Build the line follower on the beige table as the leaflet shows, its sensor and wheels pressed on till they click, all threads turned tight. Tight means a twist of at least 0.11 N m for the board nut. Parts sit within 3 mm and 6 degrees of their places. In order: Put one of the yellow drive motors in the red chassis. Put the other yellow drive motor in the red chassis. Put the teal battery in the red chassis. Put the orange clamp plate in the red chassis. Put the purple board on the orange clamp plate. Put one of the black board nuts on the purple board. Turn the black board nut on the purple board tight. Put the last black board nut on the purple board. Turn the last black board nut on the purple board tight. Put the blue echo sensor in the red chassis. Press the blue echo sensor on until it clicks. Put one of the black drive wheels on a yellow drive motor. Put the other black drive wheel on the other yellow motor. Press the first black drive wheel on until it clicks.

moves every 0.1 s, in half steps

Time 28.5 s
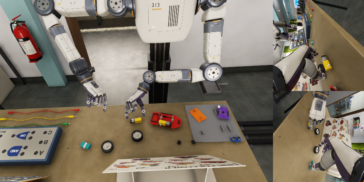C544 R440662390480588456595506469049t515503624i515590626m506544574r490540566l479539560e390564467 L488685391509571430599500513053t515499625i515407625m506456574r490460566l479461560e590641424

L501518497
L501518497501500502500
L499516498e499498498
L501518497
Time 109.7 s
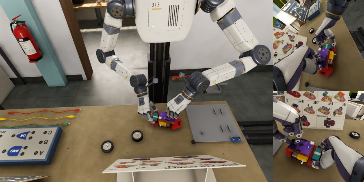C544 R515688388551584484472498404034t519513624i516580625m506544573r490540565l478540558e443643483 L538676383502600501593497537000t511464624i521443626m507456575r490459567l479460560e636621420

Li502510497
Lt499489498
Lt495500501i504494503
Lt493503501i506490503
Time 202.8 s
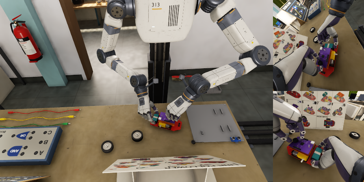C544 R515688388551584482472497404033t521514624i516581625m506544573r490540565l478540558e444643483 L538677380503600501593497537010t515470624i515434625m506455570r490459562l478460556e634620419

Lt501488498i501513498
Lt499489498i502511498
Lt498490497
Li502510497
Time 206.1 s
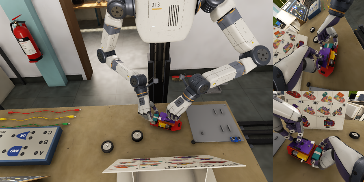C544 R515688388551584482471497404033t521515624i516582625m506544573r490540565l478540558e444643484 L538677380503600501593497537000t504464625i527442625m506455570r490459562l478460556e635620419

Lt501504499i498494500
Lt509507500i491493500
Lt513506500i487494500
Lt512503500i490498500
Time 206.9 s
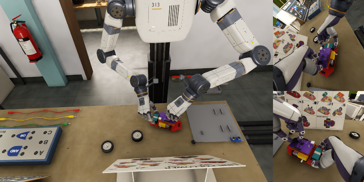C544 R515688388551584482471497404033t521514624i516581625m506544573r490540565l478540558e444643484 L538677380503600501593497537004t516466623i516438625m506455570r490459562l478460556e634620419

hold
Lt497490497i502510497
Lt497490497i503511497
Lt496489497i504511496
Lt496488497i504512496
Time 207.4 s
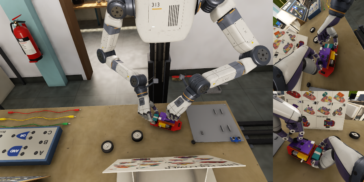C544 R515688388551584482471497404033t521515624i516582625m506544573r490540565l478540558e444643484 L538677380503600501593497537003t514466624i519439626m506455570r490459562l478460556e635620419

Lt495487498i503512497
hold
Lt497487497i500510497
Lt495500500i504496501
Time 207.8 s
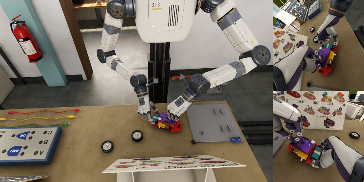C544 R515688388551584482471497404033t521515624i516582625m506544573r490540565l478540558e444643483 L538677380503600501593497537000t508460624i522449624m506455570r490459562l478460556e635620419

Lt493504500i507491502
Lt493505500i507490502
Lt498505500i501493501
Lt506507500i494493501
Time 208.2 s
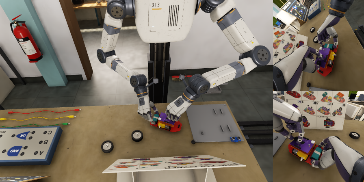C544 R515688388551584482471497404033t521515624i516582625m506544573r490540565l478540558e444643484 L538677380503600501593497537002t502464624i529440625m506455570r490459562l478460556e634620419

Lt512507500i488493500
Lt513505500i488496500
Lt509499499i493501499
Lt504493499i498508499
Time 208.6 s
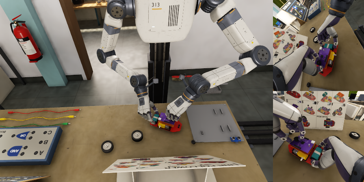C544 R515688388551584482471497404033t521515624i516582625m506544573r490540565l478540558e444643484 L538677380503600501593497537011t514471624i517434625m506455570r490459562l478460556e634620419

Lt501488498i501513498
Lt498489498i502513498
hold
Lt497495499i502510497
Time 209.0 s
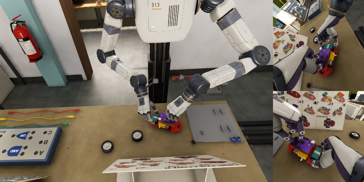C544 R515688388551584482472497404033t521515624i516582625m506544573r490540565l478540558e444643483 L537677380503600501593497537000t516462623i516439626m506455570r490459562l478460556e634620419

Li502510496
Lt496494498i503510496
Lt496493498i503509497
Lt496493498i503507498
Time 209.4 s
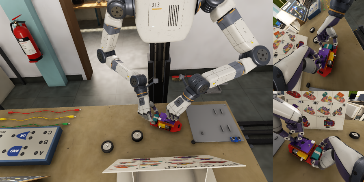C544 R515688388551584482472497404033t521515624i516582625m506544573r490540565l478540558e444643483 L538677380503600501593497537000t513460623i520446623m506455570r490459562l478460556e634620419

Lt496493499i503505499
Lt496493499i502503500
Lt492503501i504495502
Lt490505501i505492503
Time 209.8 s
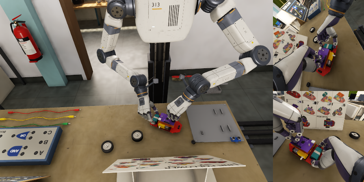C544 R515688388551584482471497404033t521515624i516583625m506544573r490540565l478540558e444643483 L538677380503600501593497537000t510457623i523449623m506455570r490459562l478460556e635620419

Lt490507500i506491502
Lt495506500i503493501
Lt504507500i497493500
Lt511508500i490493500
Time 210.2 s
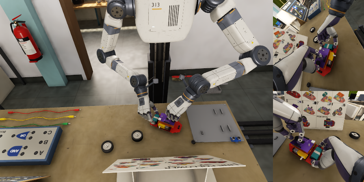C544 R515688388551584482471497404033t521515624i516582625m506544573r490540565l478540558e444643484 L538677380503600501593497537003t502465624i527439625m506455570r490459562l478460556e634620419

Lt514506500i488495500
Lt510502500i491499500
Lt505495499i496505499
Lt502489498i500511498
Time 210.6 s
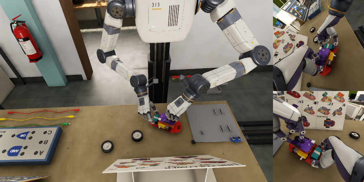C544 R515688388551584482471497404033t521515624i516582625m506544573r490540565l478540558e444643483 L538677380503600501593497537009t516469624i515435625m506455570r490459562l478460556e634620419

Lt501487497i502513497
Lt498491498
Li501508498
Lt497498500i502506499
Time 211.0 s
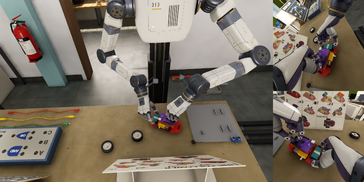C544 R515688388551584482472497404033t521515624i516582625m506544573r490540565l478540558e444643483 L537677380503600501593497537000t515458621i517444624m506455570r490459562l478460556e634620419

Lt497498500i502505499
Lt496497500i503504499
Lt496496499i503504498
Lt497495500i503504499
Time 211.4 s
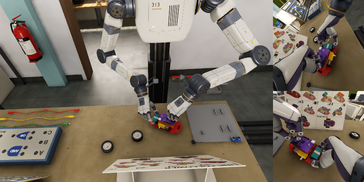C544 R515688388551584482471497404033t521515624i516583625m506544573r490540565l478540558e444643483 L538677380503600501593497537000t512457622i520447623m506455570r490459562l478460556e635620419

hold
Lt498495499i502504499
Lt492505501i505494502
Lt489507500i506491502
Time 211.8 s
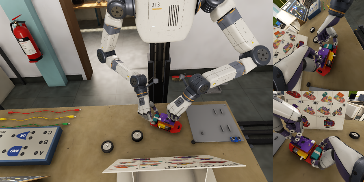C544 R515688388551584482471497404033t521515624i516583625m506544573r490540565l478540558e444643483 L538677380503600501593497537000t511457623i524449623m506455570r490459562l478460556e635620419

Lt490508500i505490502
Lt498507500i499492501
Lt508508500i493493500
Lt513507500i488494500
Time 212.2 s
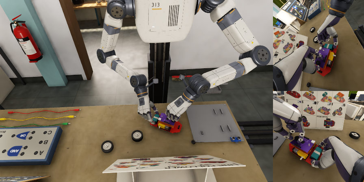C544 R515688388551584482471497404033t521515624i516582625m506544573r490540565l478540558e444643484 L538677380503600501593497537003t502465624i527438625m506455570r490459562l478460556e634620419

Lt513504500i490497500
Lt507498500i494502500
Lt503492499i499509499
Lt501487498i501513498
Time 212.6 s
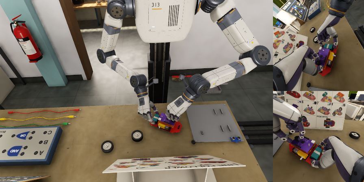C544 R515688388551584482471497404033t521515624i516583625m506544573r490540565l478540558e444643484 L538677380503600501593497537007t516467624i515436625m506455570r490459562l478460556e634620419

Lt498490497i502512497
hold
Lt497497499i502507498
Lt497498500
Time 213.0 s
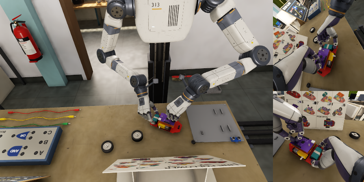C544 R515688388551584482471497404033t521515624i516583625m506544573r490540565l478540558e444643483 L537677380503600501593497537000t514458621i517445623m506455570r490459562l478460556e634620419

Lt497497500i503504499
Lt497496500
Lt497496500i503504499
Lt497495500i503504499
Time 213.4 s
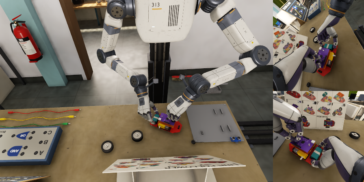C544 R515688388551584482471497404033t521515624i516583625m506544573r490540565l478540558e444643483 L538677380503600501593497537000t512457622i521447623m506455570r490459562l478460556e635620419

Li502504499
Lt492505501i504495502
Lt490507500i505492502
Lt490508500i506491502
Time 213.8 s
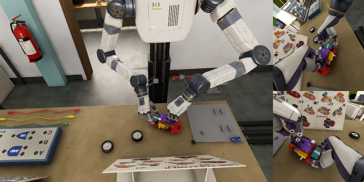C544 R515688388551584482471497404033t521515624i516583625m506544573r490540565l478540558e444643483 L538677380503600501593497537000t506460624i525445625m506455570r490459562l478460556e635620419

Lt496506500i502493501
Lt505507500i496493500
Lt511507500i489493500
Lt514505500i488495500
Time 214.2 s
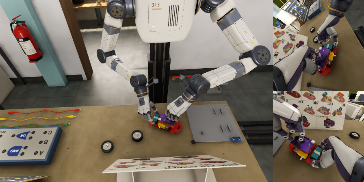C544 R515688388551584482471497404033t521515624i516583625m506544573r490540565l478540558e444643484 L538677380503600501593497537007t507468624i523436625m506455570r490459562l478460556e634620419

Lt510501500i492500500
Lt505494499i497507499
Lt501489498i500512498
Lt500488498i501513498
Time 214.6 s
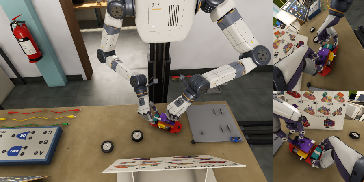C544 R515688388551584482471497404033t521515624i516583625m506544573r490540565l478540558e444643484 L538677380503600501593497537003t517465623i516438625m506455570r490459562l478460556e634620419

Lt498492498
Lt497496499i502508498
Lt497498499i503506497
Lt496498500i503506497
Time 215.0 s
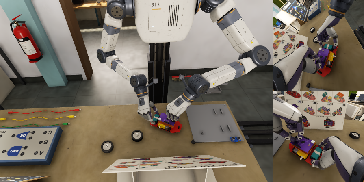C544 R515688388551584482471497404033t521515624i516583625m506544573r490540565l478540558e444643483 L537677380503600501593497537000t514458621i517445624m506455570r490459562l478460556e634620419

Lt496497500i503504498
Lt496496500i503504499
Lt497495500i503504500
Li502504500
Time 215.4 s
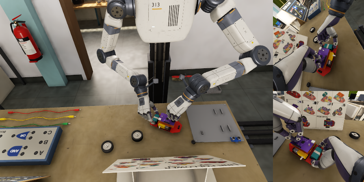C544 R515688388551584482471497404033t521515624i516583625m506544573r490540565l478540558e444643483 L538677380503600501593497537000t511457623i522448623m506455570r490459562l478460556e635620419

Lt498495499i501504499
Lt497500500i502499500
Lt492505501i504493502
Lt489508501i506490503
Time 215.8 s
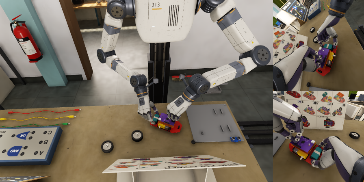C544 R515688388551584482471497404033t521515624i516583625m506544573r490540565l478540558e444643483 L538677380503600501593497537000t509458624i524448624m506455570r490459562l478460556e635620419

Lt492508500i504491502
Lt501508499i498492500
Lt509508500i491493500
Lt512506500i488494500
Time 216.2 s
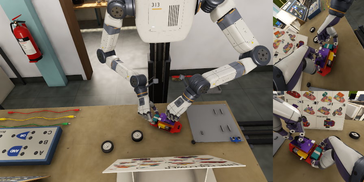C544 R515688388551584482471497404033t521515624i516583625m506544573r490540565l478540558e444643484 L538677380503600501593497537007t505468624i524437625m506455570r490459562l478460556e634620419

Lt499499500i501501500
Lt502501500i499500500m500501502r500500502l500500501
Lt504502500i497500500m500501504l500500502
hold
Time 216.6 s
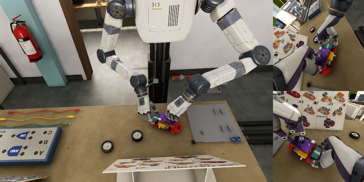C544 R515688388551584482471497404033t521515624i516583625m506544573r490540565l478540558e444643483 L538677380503600501593497537009t511470624i520435626m506456572r490459564l478460557e634620419

L500502496t504504500i495498500r500500502
L499502489i498498500l500501501
L497500486501500502500r500501501
L496500484r500501501
